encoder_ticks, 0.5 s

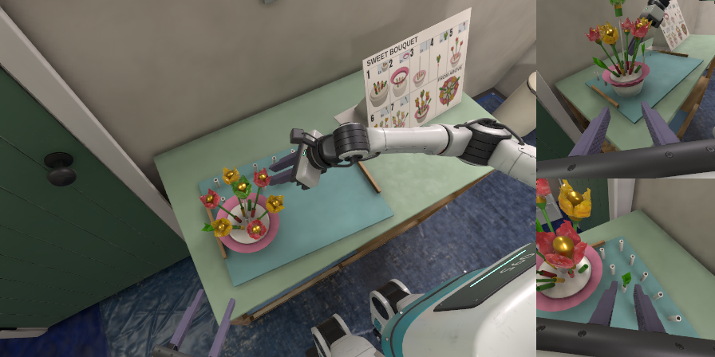R joints 63 7 -71 87 -134 68 26, 544 129 114, 41 45 -79, 74 -68 0, 32. L joints 108 129 -131 115 -40 45 -92, 327 386 108, 66 -60 -44, -67 -74 0, 60. Torso joints 353. Camera 224 293 765, 43 -20 -88, -46 -89 -2
2770,2133,1237,3039,526,2820,2347,32,3273,3517,554,3352,1588,2564,997,60,353

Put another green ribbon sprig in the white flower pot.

2762,2112,1229,2993,518,2791,2333,32,3272,3518,555,3353,1589,2563,1000,60,353
